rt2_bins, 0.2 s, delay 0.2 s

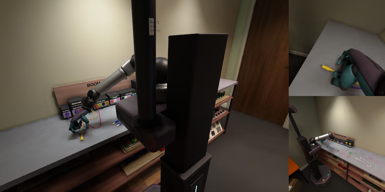R 422 297 31, -34 6 -94, 17 98 0, 10, tips 17 29 107, 18 65 108, 7 43 74, -10 40 66, -21 39 59. Base. Camera -328 346 515, 76 -52 -38, -58 -82 -3

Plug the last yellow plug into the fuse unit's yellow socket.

0 128 128 128 128 128 128 227 128 128 128 128 128 128 128 128 128 128 128 128 128 128 128 128 128 128
